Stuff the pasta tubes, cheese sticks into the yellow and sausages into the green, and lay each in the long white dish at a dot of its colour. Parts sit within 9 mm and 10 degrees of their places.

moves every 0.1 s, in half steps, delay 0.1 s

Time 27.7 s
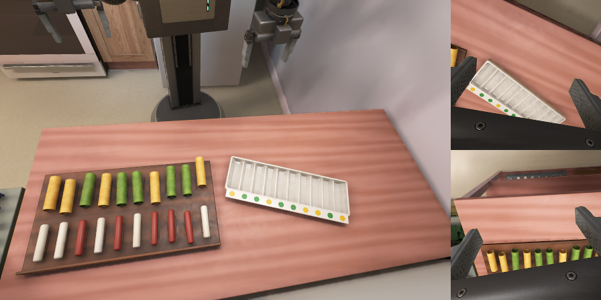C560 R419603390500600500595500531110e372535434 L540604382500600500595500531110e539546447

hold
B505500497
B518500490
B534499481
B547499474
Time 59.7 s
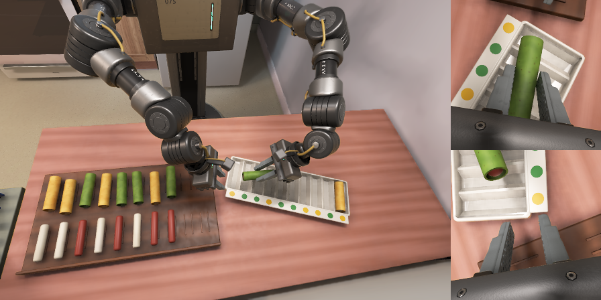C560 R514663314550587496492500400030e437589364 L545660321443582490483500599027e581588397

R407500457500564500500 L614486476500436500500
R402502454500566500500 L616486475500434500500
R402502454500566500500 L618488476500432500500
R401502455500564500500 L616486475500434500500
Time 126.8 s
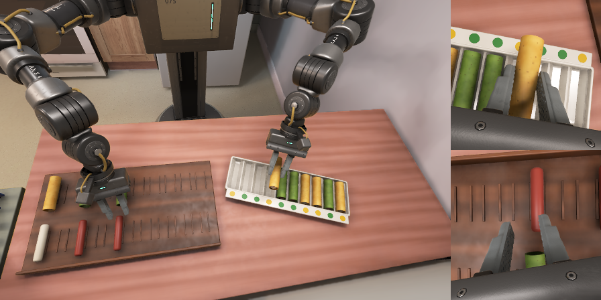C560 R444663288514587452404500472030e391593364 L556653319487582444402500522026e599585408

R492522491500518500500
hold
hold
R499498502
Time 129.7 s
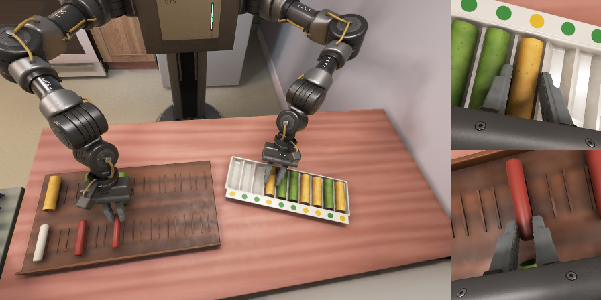C560 R443669288507587450401499485017e394597363 L558673321489582444402500520031e601596407

R498490619e439478524 L499438502
R498500629501496498500e445482523 L499450502
R499502627501496498500 L500470500
R501502618502494501500 L500488500
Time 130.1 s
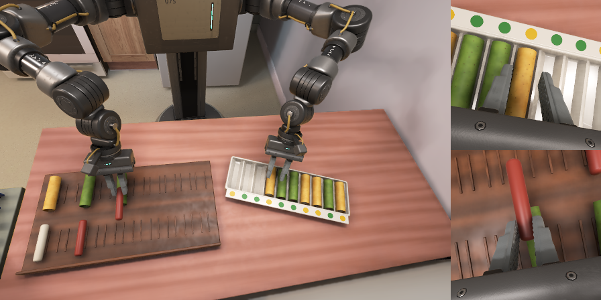C560 R442665308508586450401500483017e383592367 L558663321489582443402500520031e601591409

R501502598502496501500e482474514
R500502570e496472509
R500502543e498476506
hold
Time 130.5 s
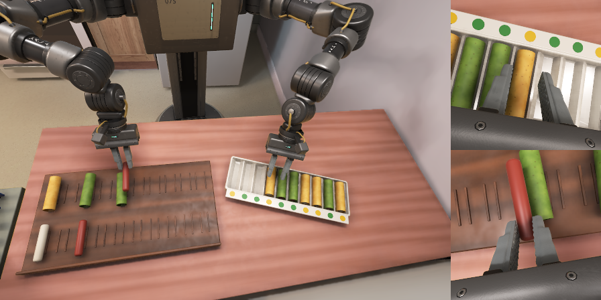C560 R442665326509586450402500481017e378588370 L558662321489582443402500520031e601590409

hold
hold
hold
R493500512500498500500 L490496500500506500509
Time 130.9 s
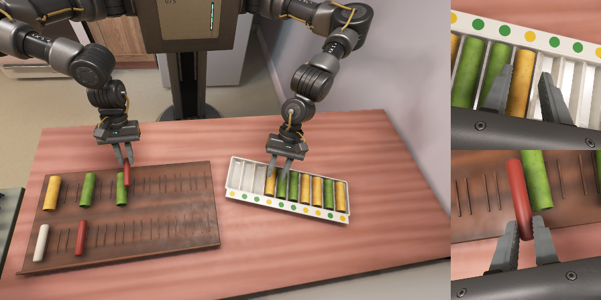C560 R442665329509587451402500481017e379586370 L558662321489582443402500520031e601590409

R484500525 L476494499500514500500
R467498550 L460492497500524500500
R455502569e462476527 L448490496500532500500
R455522569e468484523 L444490498500536500500
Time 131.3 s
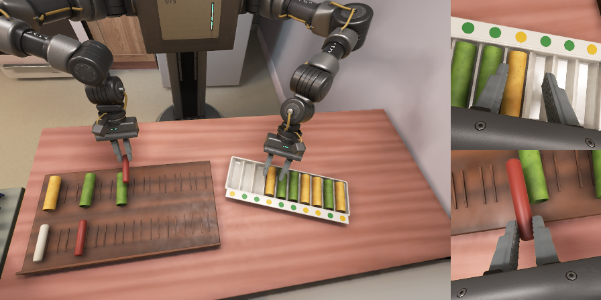C560 R440665333510587451402500480017e375586372 L554661321484582445404500528040e600589408

R467540553 L442488497500538500500
R483550530 L444490498500538500500
R494542508 L444490495500536500500
R499524492 L442492497500536500500
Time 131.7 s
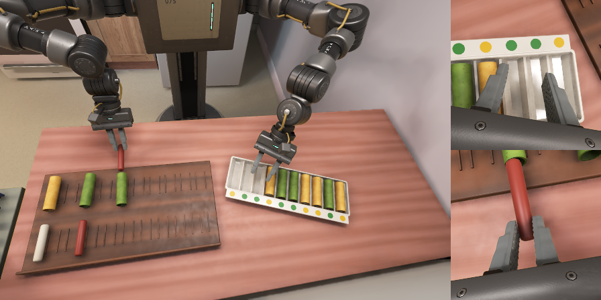C560 R433671344510586451402500480017e371587374 L544659320472582450413500550040e596589406

R503508482 L442490497500536500500
R507500470 L443490499500538500500
R510498457 L443490499500538500500
R511500448 L444490498500536500500
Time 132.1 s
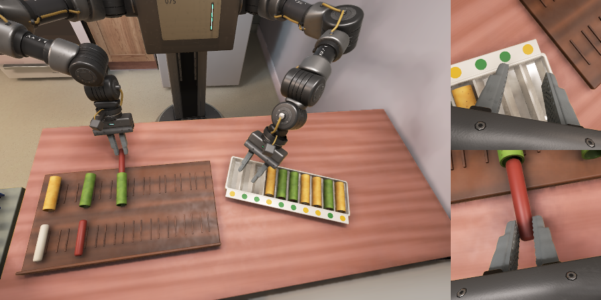C560 R433674341510587451402500480017e371590373 L533657319461582458428500569040e591588402

R510498447 L445490496500536500500
R510500450 L446488499500536500500
R509498452 L444488501500536500500
R509500462 L444490501500536500500
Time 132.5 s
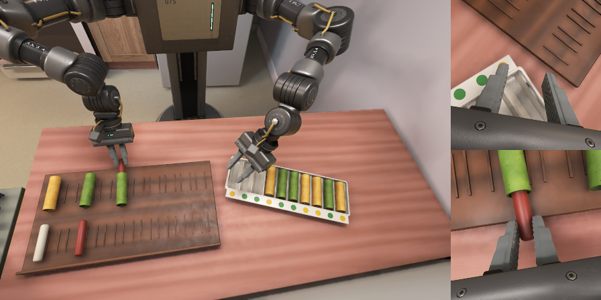C560 R435674331510587451402500480017e372591372 L522655319452582469446500584040e583588398

R507496470 L446492499502536501500
R505484484 L446490499502538501500
R502466494 L446490499500536500500
R508440499500492500500 L446490499500536500500
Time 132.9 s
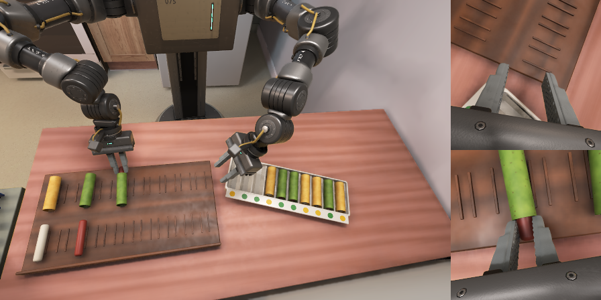C560 R437673325510587451402500480017e374592371 L512654319446582482468500595040e571587394

R520428497500482500500 L447490500500534500500
R539444492500464500500 L457492500500530500500
R557474488500448500500 L467494500499524502500
R568492486500436500500 L483498500499514502500
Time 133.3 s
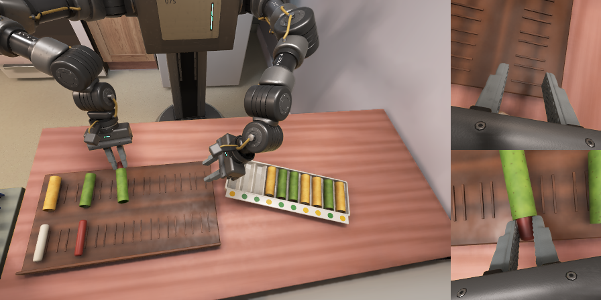C560 R440662324515587453405500470017e373586373 L502652319443582495490500600040e556587390

R572496487498434499500
R571494489498434499500
R570494490498434499500e525504486
R570494490500432500500e539498482
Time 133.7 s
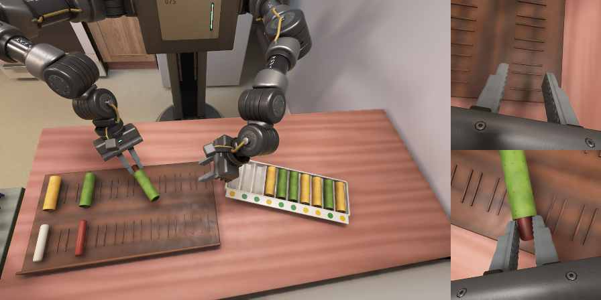C560 R453661322533587463425500433017e375589371 L500652318442582498496500600040e553588389

R570496490500432500500e548498479
R567496491500434500500e558502476 L500500500
R566496489498436499500e565500477
R563494490498438499500e574494478
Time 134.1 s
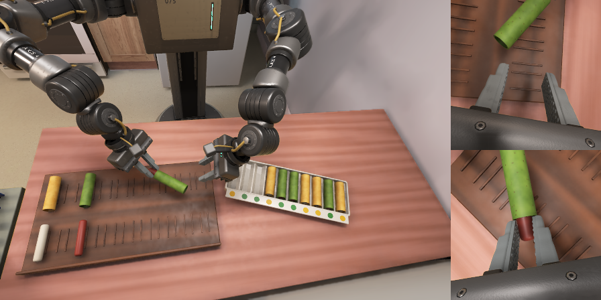C560 R466661320545587481461500408017e384589367 L500652318442582498496500600040e553588389

R558494493498442499500e580490480
R544494495500456500500
R530496497498470499500
R512498497
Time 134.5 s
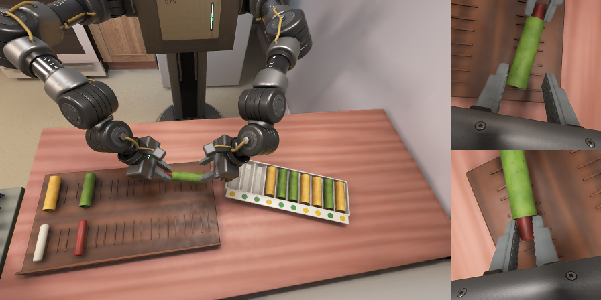C560 R477660318550587499497500400017e397587364 L500651318442582498496500600040e553588389

R503500500500494500500
hold
R500500500500500500500
R502498501
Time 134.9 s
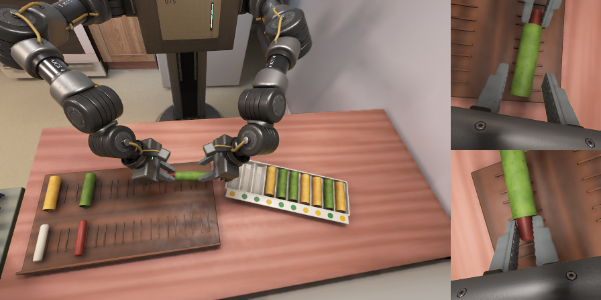C560 R478660318550587502504500400017e401587363 L500651319442582498496500600040e553588389

hold
L496504499
L490510500
R500500500 L477522500
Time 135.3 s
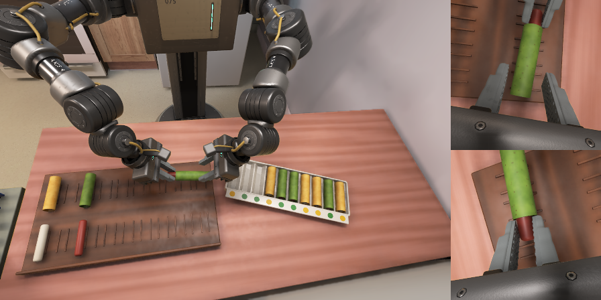C560 R479659318550587502504500400017e400587363 L500652318442582498496500600040e553588389

L467534500
L463538499
L470532500
L481520498
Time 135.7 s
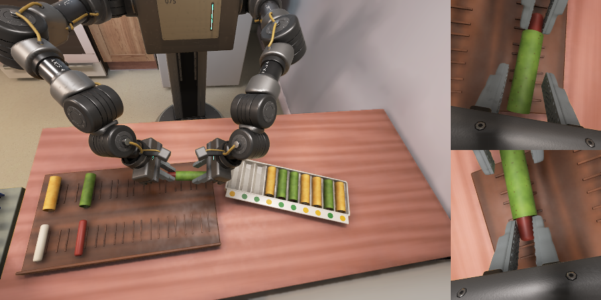C560 R479659318550587502504500400017e400587363 L494657318442582498496500600040e549592388

L493510500
L497506500500500500483
hold
hold
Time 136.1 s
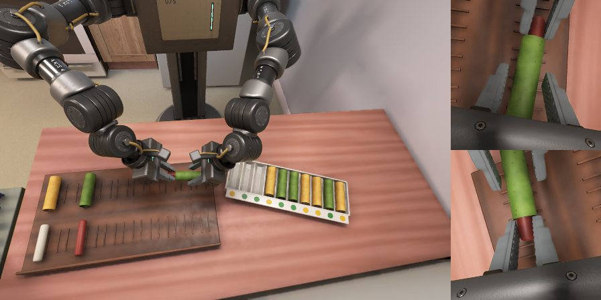C560 R479659318550587502504500400017e400587363 L492660318442582498496500600040e547594388

hold
hold
hold
R500500500500500500513
hold
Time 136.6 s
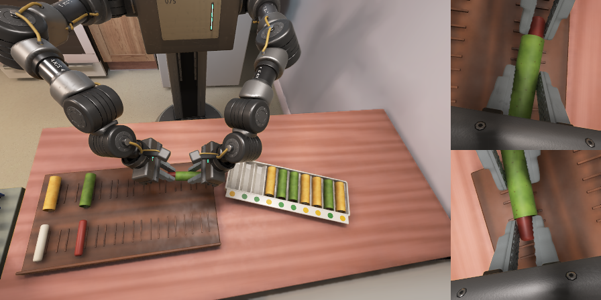C560 R479659318550587502504500400017e400587363 L492660318442582498496500600026e547594388

hold
hold
R493504502
R482508501
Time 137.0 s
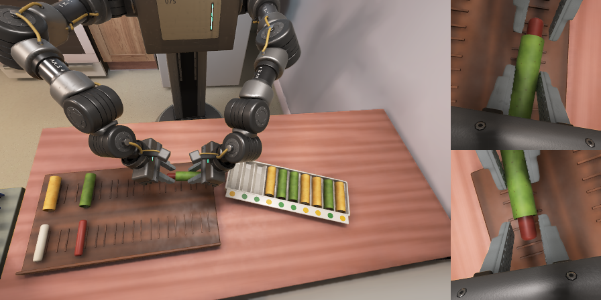C560 R479660318550587502504500400030e401587363 L492660318442582498496500600026e547594388

R466514499
R455516496
R462514491
R476508482
